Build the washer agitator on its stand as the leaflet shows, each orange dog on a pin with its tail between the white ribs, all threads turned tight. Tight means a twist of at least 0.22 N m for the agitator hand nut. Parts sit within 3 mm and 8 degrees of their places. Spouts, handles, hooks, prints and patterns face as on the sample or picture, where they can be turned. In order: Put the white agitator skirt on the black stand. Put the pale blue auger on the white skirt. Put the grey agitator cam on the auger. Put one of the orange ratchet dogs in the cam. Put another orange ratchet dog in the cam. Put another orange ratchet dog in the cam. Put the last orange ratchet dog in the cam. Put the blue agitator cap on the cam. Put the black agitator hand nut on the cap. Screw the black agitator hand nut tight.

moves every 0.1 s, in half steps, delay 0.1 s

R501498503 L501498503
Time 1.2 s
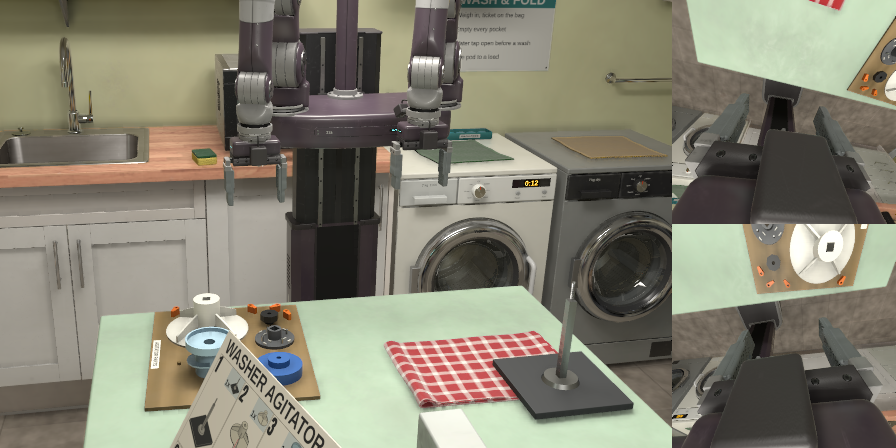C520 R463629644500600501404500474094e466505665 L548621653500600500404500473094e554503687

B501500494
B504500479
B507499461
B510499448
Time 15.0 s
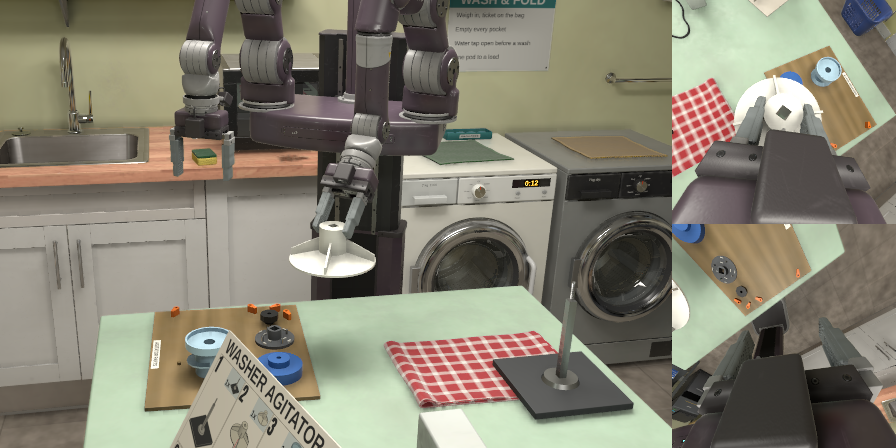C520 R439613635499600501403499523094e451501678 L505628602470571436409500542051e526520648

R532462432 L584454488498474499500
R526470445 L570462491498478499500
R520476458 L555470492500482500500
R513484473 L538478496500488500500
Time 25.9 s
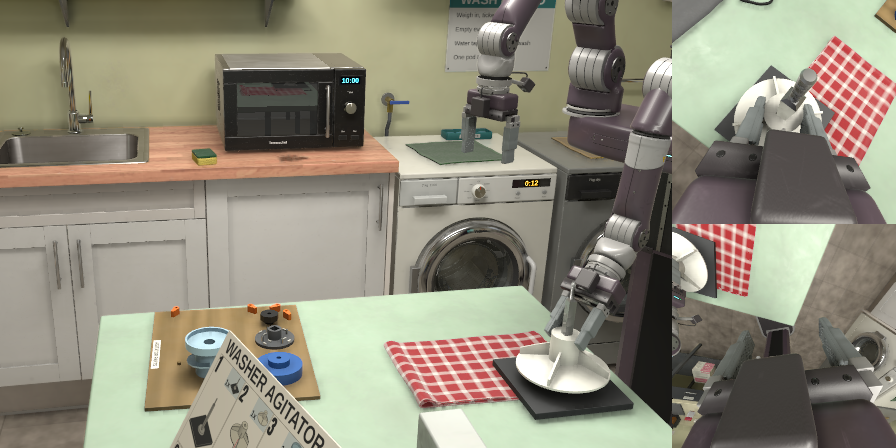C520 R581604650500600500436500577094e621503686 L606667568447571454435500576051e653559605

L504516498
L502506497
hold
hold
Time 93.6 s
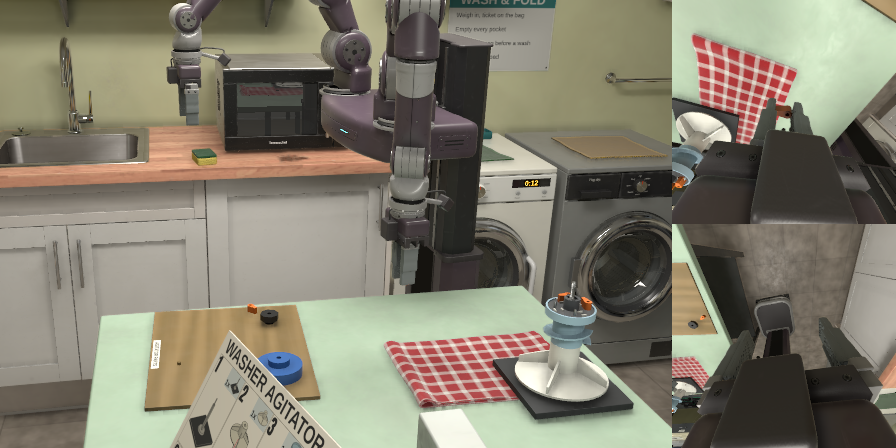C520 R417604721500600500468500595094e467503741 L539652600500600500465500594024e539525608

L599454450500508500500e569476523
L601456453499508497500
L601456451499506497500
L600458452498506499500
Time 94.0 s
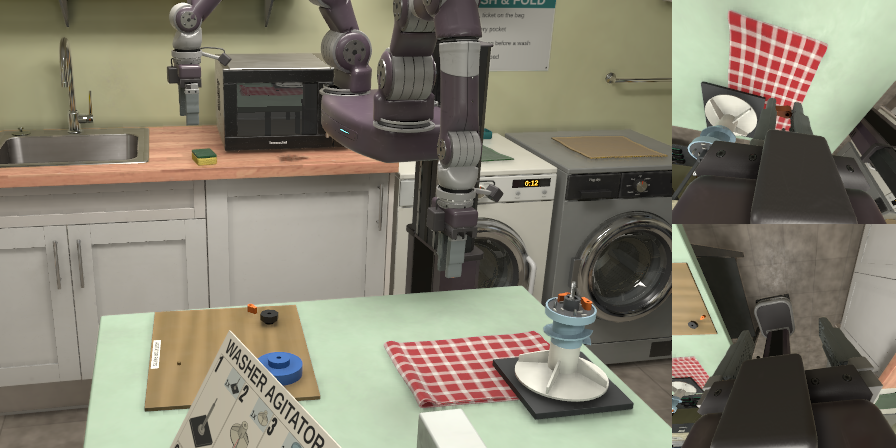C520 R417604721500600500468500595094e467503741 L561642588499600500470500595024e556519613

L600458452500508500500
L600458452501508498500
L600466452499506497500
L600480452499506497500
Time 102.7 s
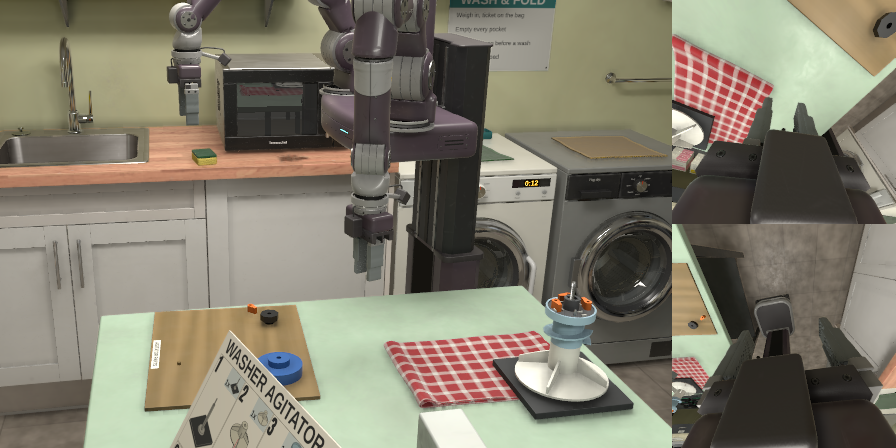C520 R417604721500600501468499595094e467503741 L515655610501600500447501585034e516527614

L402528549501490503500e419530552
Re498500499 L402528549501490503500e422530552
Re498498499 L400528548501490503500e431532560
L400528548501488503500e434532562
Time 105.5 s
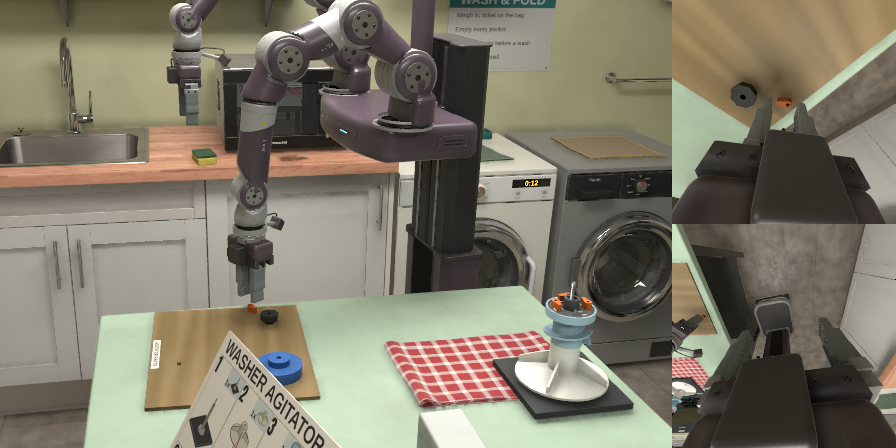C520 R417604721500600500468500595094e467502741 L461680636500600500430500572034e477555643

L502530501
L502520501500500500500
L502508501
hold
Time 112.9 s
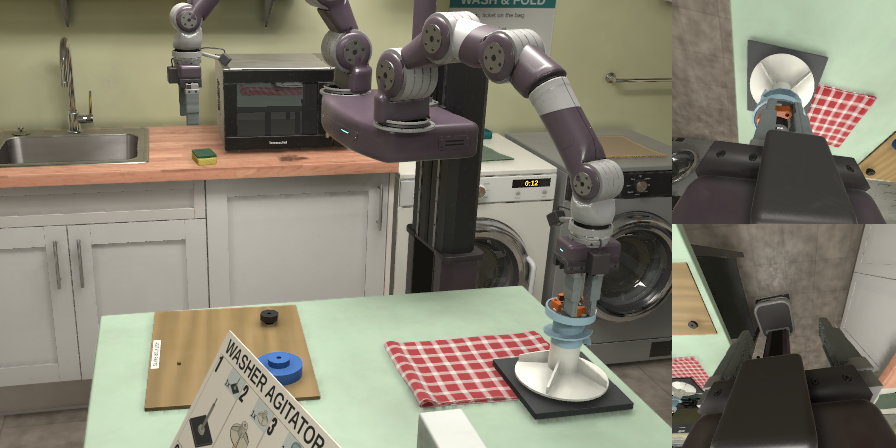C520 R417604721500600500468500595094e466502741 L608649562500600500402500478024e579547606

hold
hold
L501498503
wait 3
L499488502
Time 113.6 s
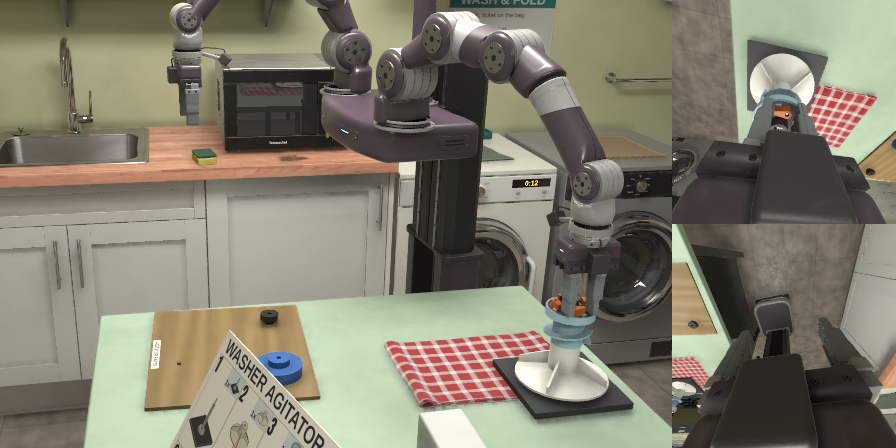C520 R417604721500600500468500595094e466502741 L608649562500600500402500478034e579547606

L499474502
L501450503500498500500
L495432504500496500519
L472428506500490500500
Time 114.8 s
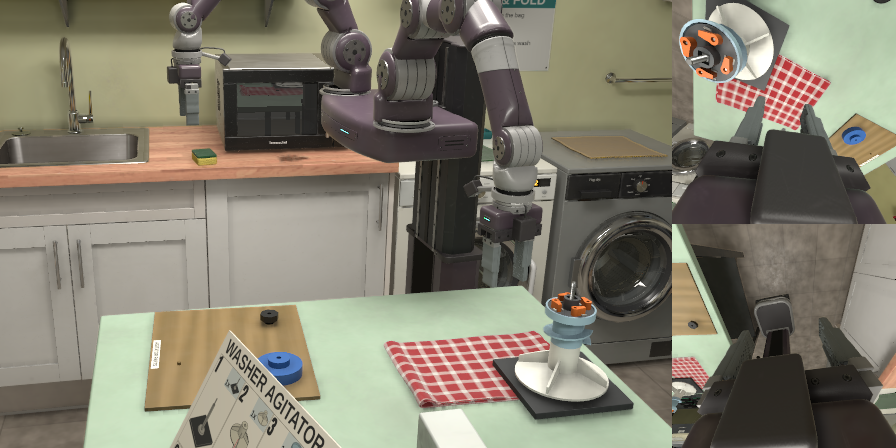C520 R417604721500600501468499595094e467502741 L570638565501600500412501453053e557527608

L394532513499482502500
L394534513501482503500
L394534513501482503500
L395532511499482502500
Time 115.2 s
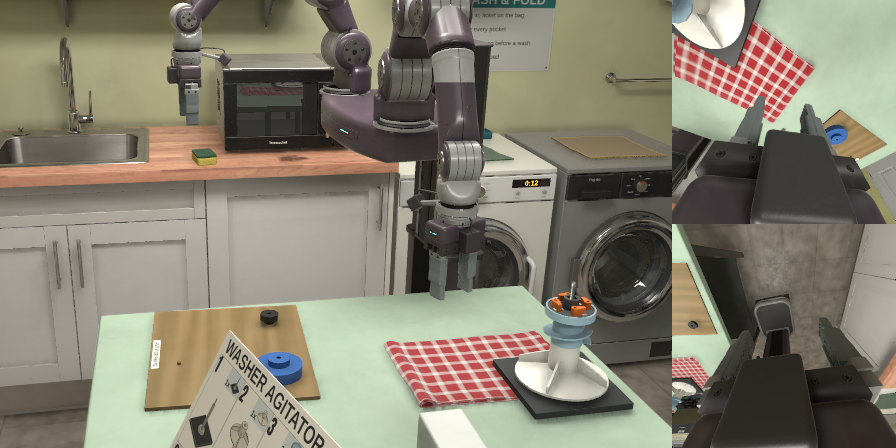C520 R417604721500600500468500595094e467502741 L551644567500600500418501443053e548528607

L394534513499482502500
L394532513499484502500
L395532511499484502500
L395532511499482502500
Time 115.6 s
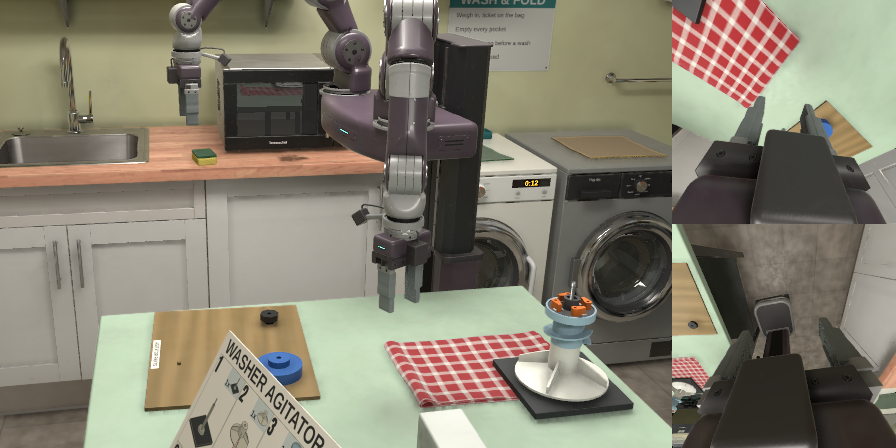C520 R417604721500600500468500595094e467502741 L527652569501600500427501432053e531534604

L395532511501482503500
L394532513501482503500
L394532513499482502500
L395532511499482502500
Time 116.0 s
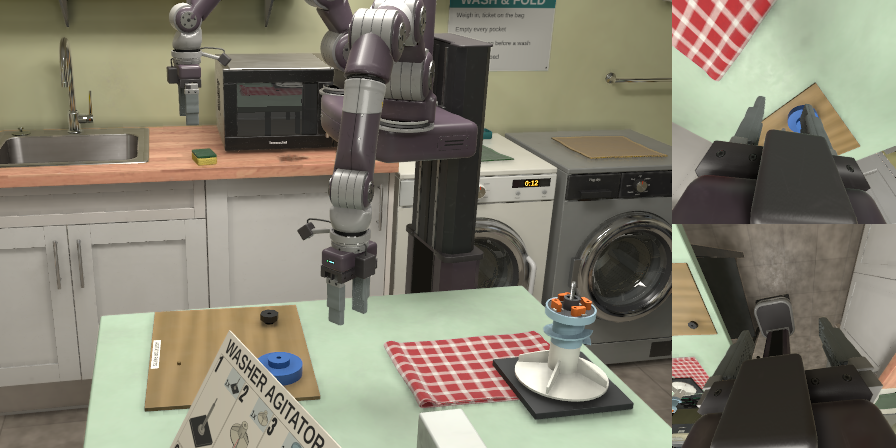C520 R417604721500600500468500595094e467502741 L505659572501600500436501423053e517541605

L397532512499482502500
L401532513499484502500
L413532510499486502500
L438536508501490503500
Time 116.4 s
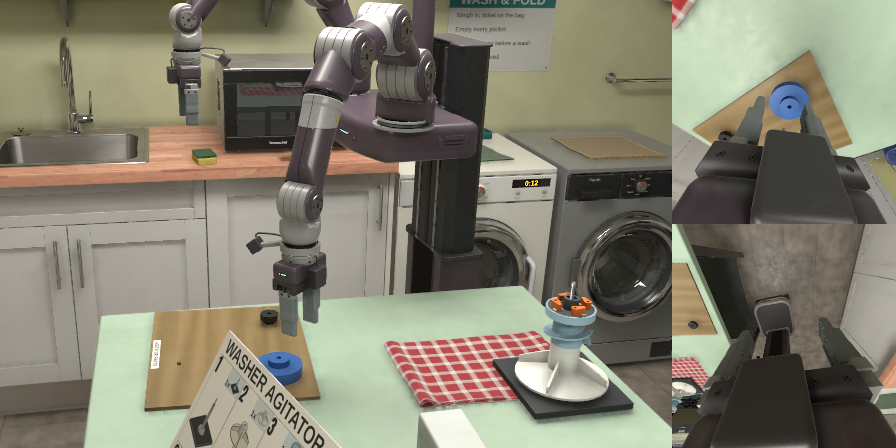C520 R417604721500600500468500595094e467502741 L487665574501600500445501417053e506547606

L461540506501494503500
L482532503
L493522503
L499510502
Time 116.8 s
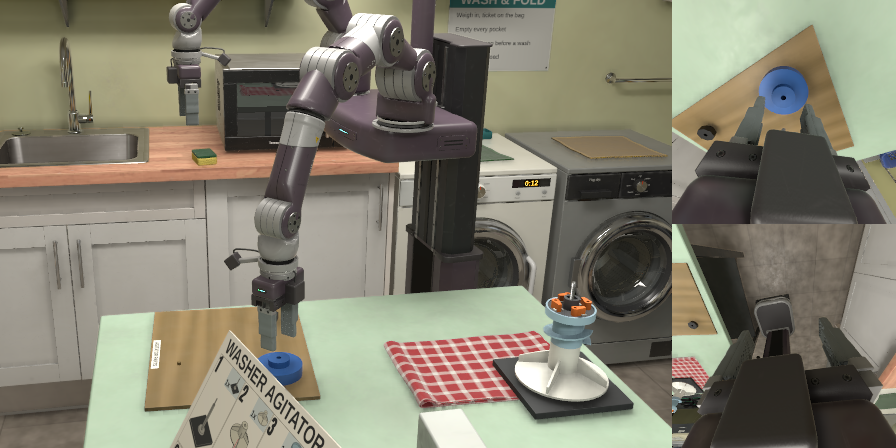C520 R417604721500600500468500595094e467502741 L480672574501600501448501414053e500556606

L501502503
hold
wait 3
L503498502
hold
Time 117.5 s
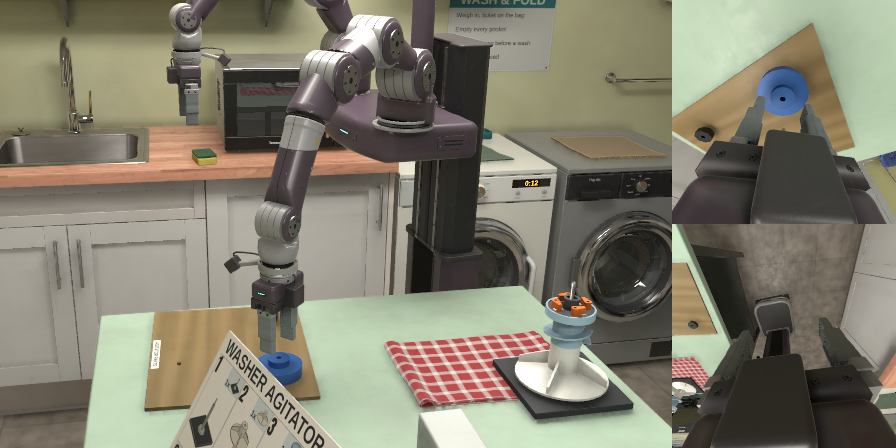C520 R417604721500600500468500595094e467502741 L479674574500600501448500414053e500558606

hold
hold
L502506504
L504518505
L504532505
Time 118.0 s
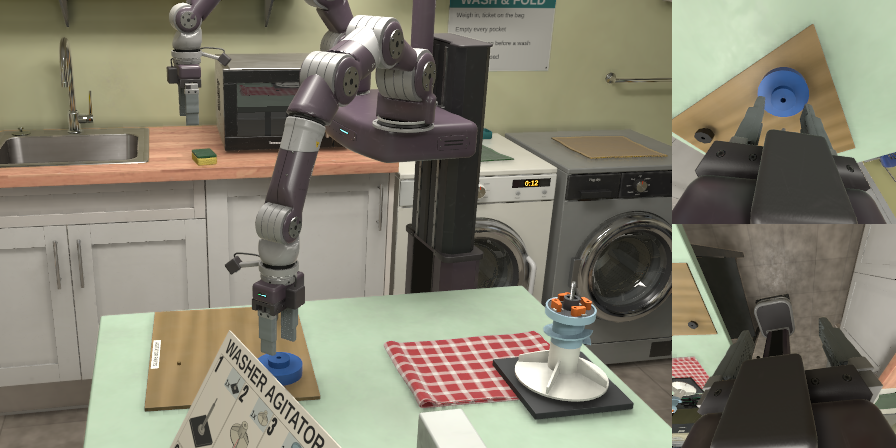C520 R417604721500600500468500595094e467502741 L480675574500600501448501415053e500559606

L503538502
L501532503
L501520503497498501500
L501508503
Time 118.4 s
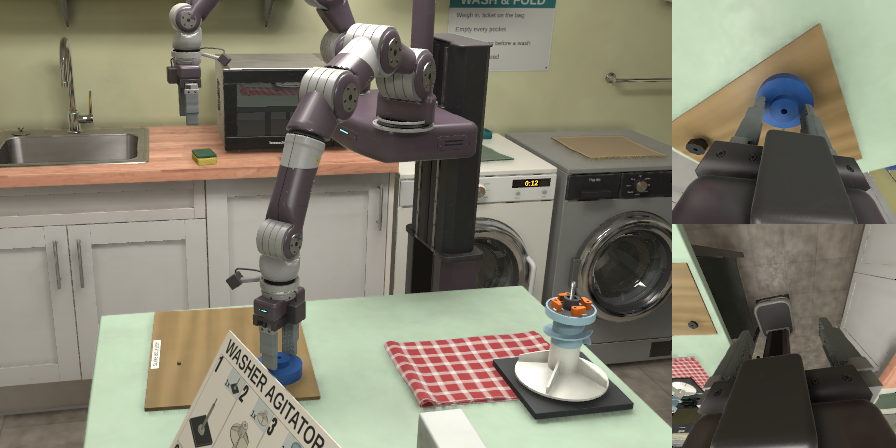C520 R417604721500600500468500595094e467502741 L480682574500600501448501414053e500565606

hold
hold
L502496501500500500460
L502498501500500500460
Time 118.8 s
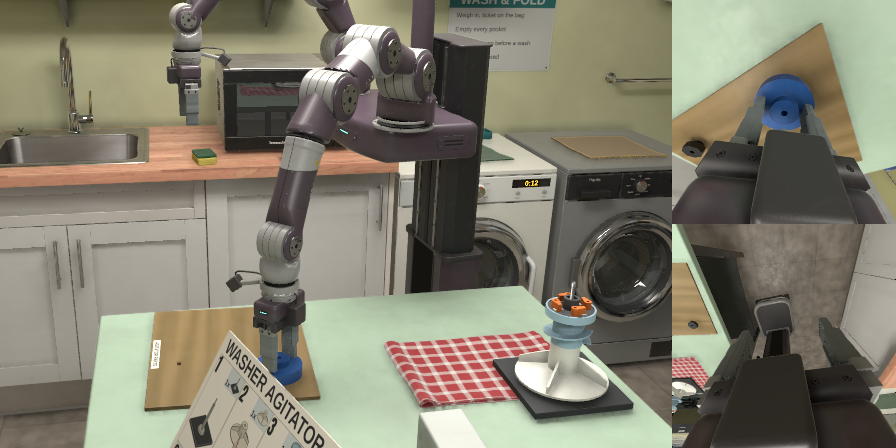C520 R417604721500600500468500595094e467502741 L480683574500600500449500414038e500566606

L501498503500500500462
hold
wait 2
L502486504
L503472502
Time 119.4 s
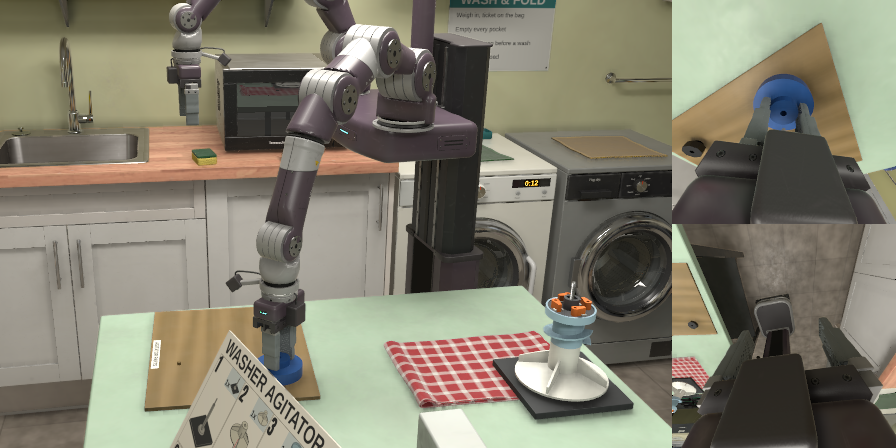C520 R417604721500600500468500595094e467502741 L480682575500600500449500414038e500565606

L508450503500496500500
L521436504500490500500
L553436506500486500500
L584446509500484500500
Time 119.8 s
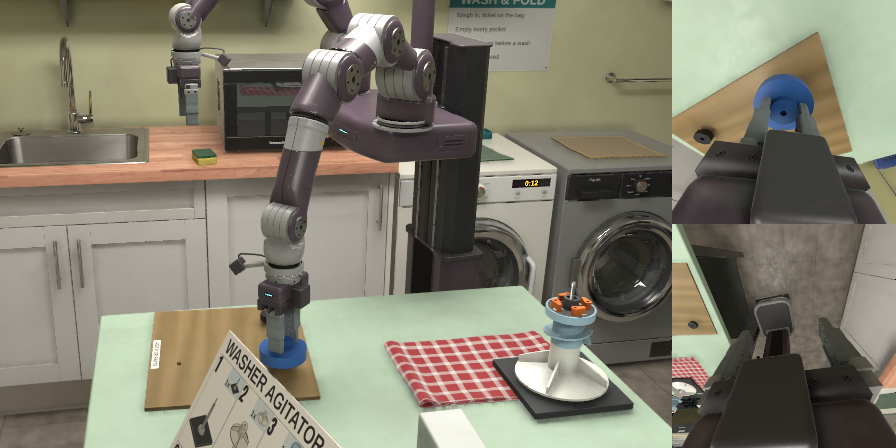C520 R417604721500600500468500595094e467502741 L485671575500600499454499411038e503553606

L602454511501482498500
L608456510501482498500
L608456510501482498500
L605456510501482498500
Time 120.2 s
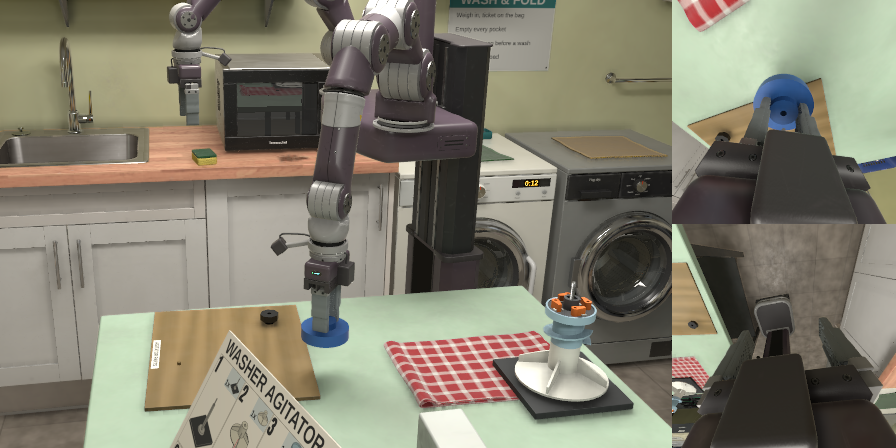C520 R417604721500600500468500595094e467502741 L503663576499600499464499407038e513544605

L605456510501482498500
L607456512501482498500
L608454510501480498500
L608454510501480498500
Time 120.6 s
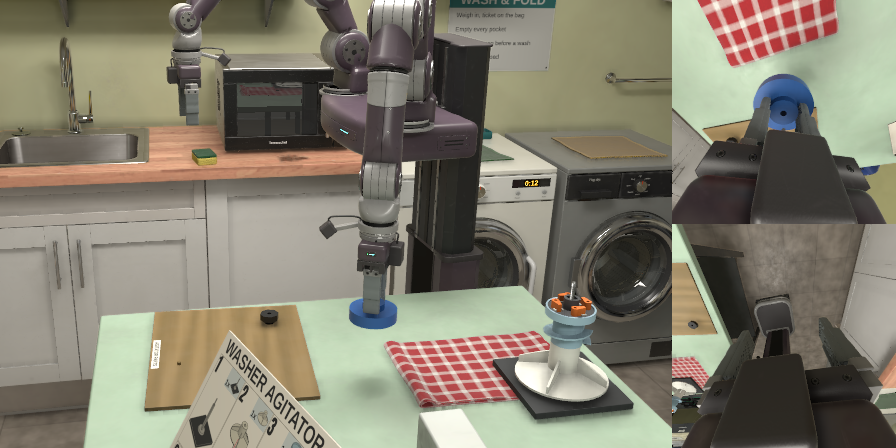C520 R417604721500600500468500595094e467502741 L525654578499600500477500403038e528534606

L605456510501482498500
L605456510501482498500
L607456512501482498500
L607456512499482497500
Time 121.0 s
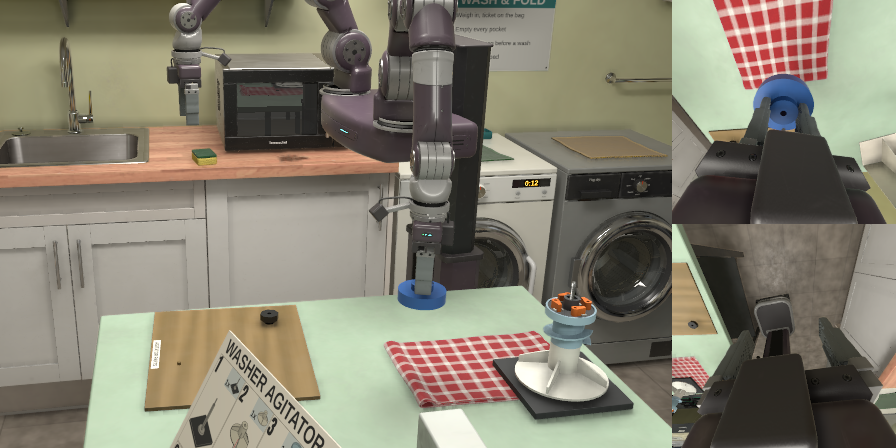C520 R417604721500600500468500595094e466502741 L546645579499600500490500400038e542526610

L607456512499482497500
L608454510501482498500
L608456510501482498500
L608460510501482498500
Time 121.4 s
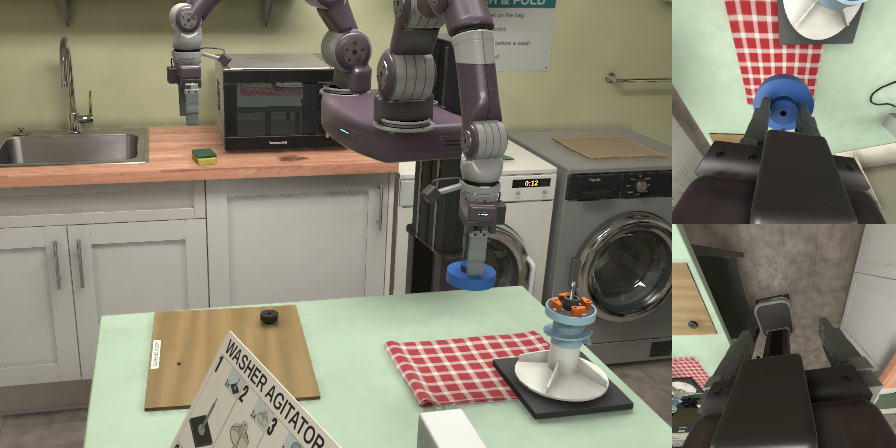C520 R417604721500600500468500595094e466502741 L567636581499600500503500400038e555520615

L609466511501480498500
L609472511501482498500
L608478510498482499500
L599486509498484499500
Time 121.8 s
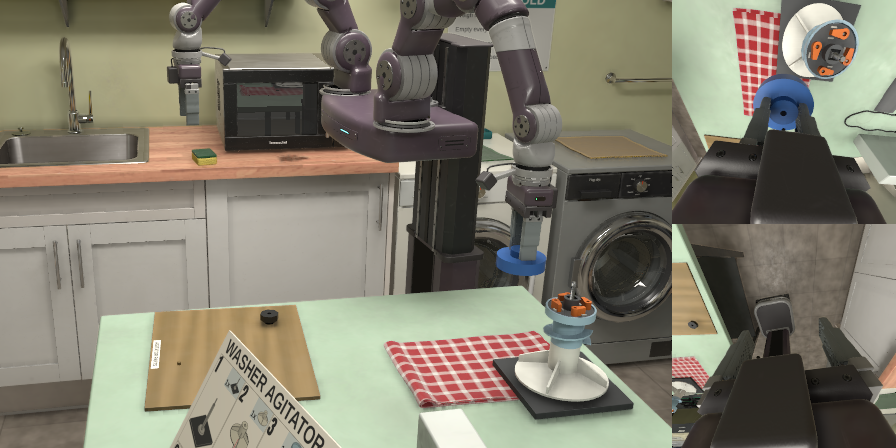C520 R417604721500600500468500595094e466502741 L592630583499600500518500402038e569518621

L583492508501486498500
L564496508501490498500
L544498505501494498500
L527498503499496497500
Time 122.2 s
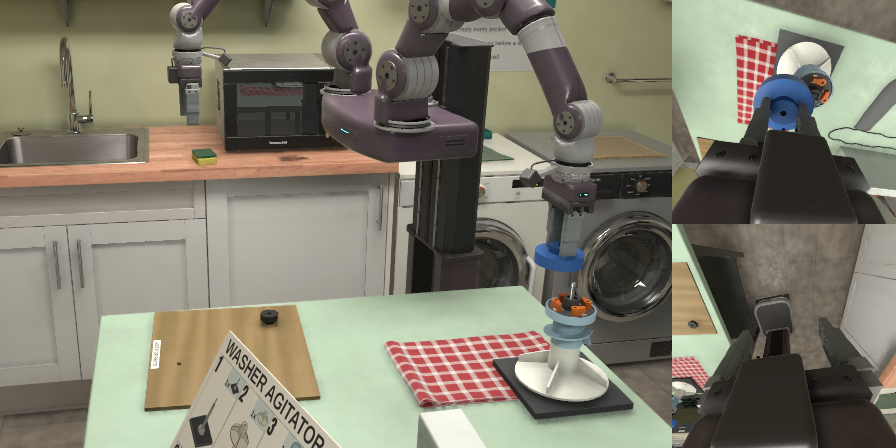C520 R418604721500600500468500595094e466502741 L605629584499600500525500403038e575521622

L512498503
hold
hold
hold
hold
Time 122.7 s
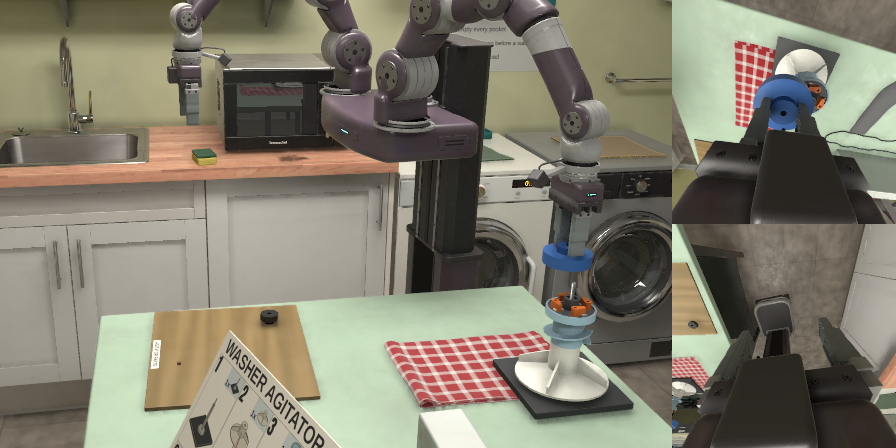C520 R417604721500600500468500595094e467502741 L607629584500600500526500403038e577521622

hold
L499498502
hold
hold
L499498502
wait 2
L499498494
L499500483
L500502467
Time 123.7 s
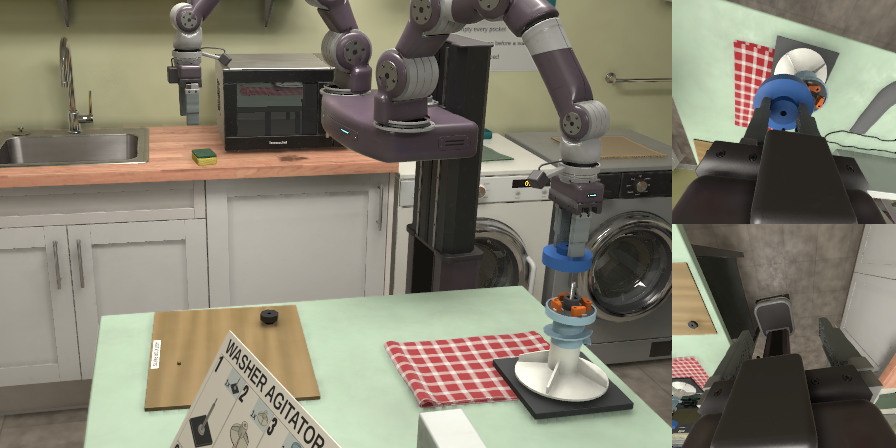C520 R417604721500600500468500595094e467502741 L607629582500600500526500404038e577522621

L499504454499500502500
L499502447
L499504450
L501514465
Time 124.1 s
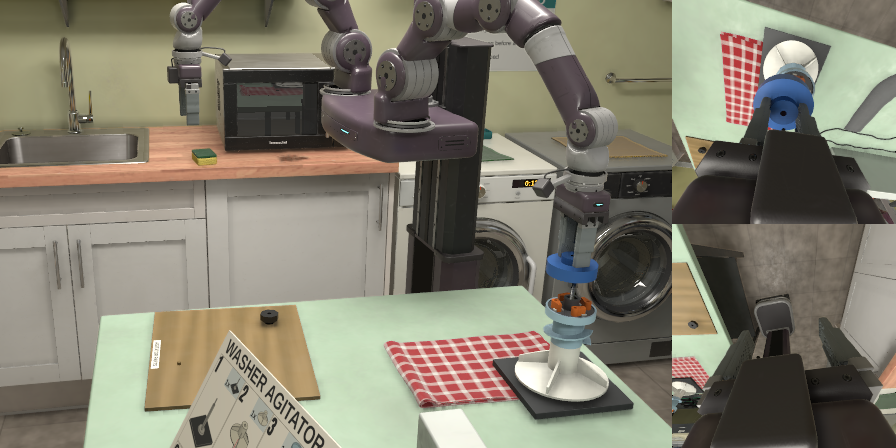C520 R418604721500600500468500595094e467502741 L607630573500600500526500404038e577526616

L499526483
L499526494
L499520502
L501516503
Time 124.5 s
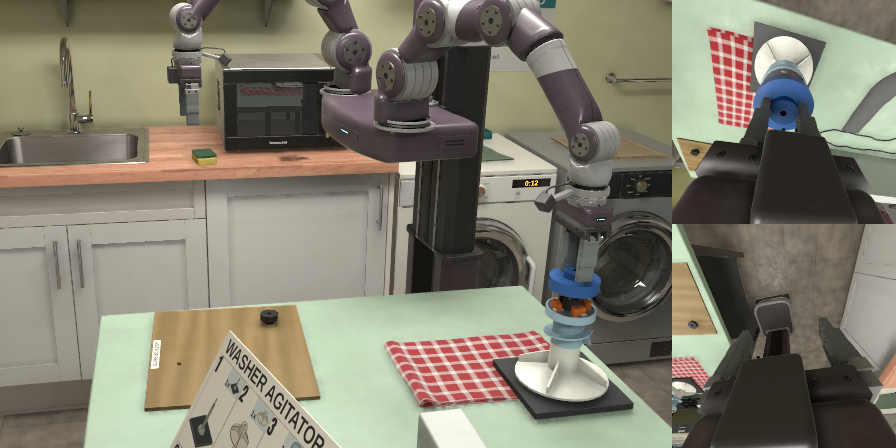C520 R417604721500600500468500595094e466502741 L607635569500600500526500404038e578532613

L501510503
L501504503
hold
hold
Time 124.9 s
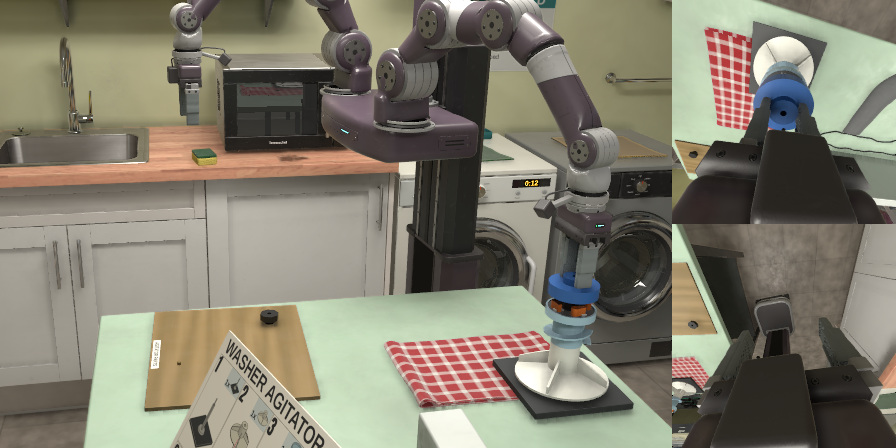C520 R417604721500600500468500595094e466502741 L607638569500600500526500404038e578533612

hold
L499506502
L499514502
L499522502
L501524503
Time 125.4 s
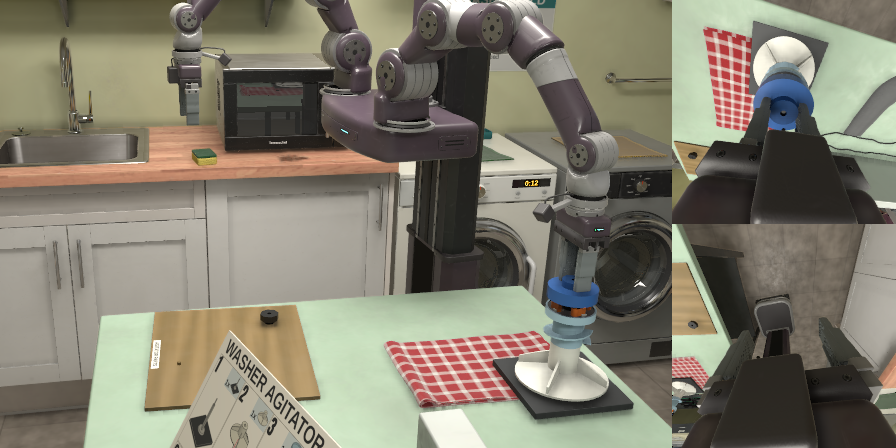C520 R417604721500600500468500595094e466502741 L607641569500600500526500404038e579535611

L501520503
L501512503
L499506502
hold
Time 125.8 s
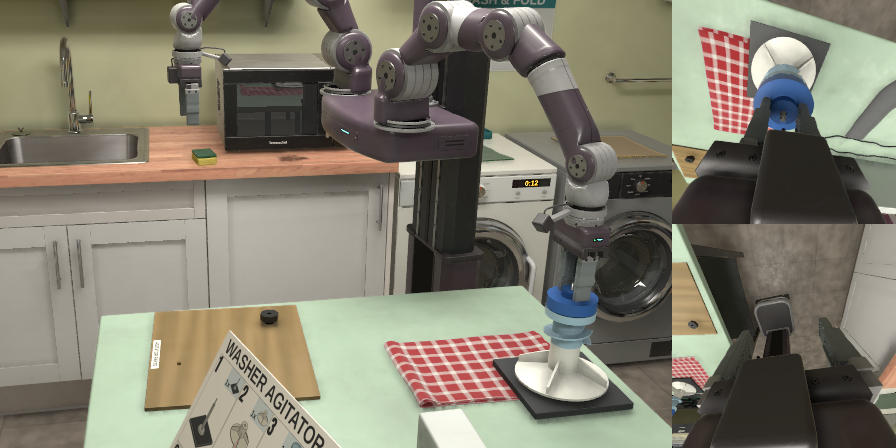C520 R417604721500600500468500595094e466502741 L607644569500600500526500404038e579538611

hold
hold
L499500502500500500514
hold
hold
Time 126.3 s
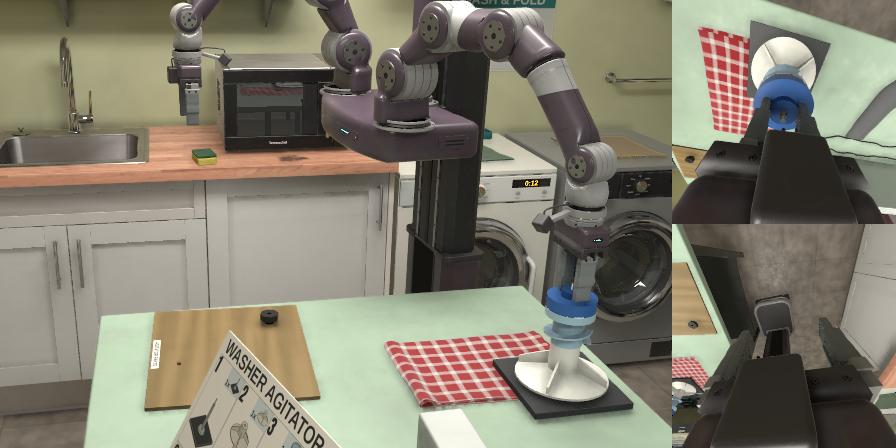C520 R417604721500600500468500595094e466502741 L607644569500600500526500404041e579538610

hold
hold
hold
L501488503
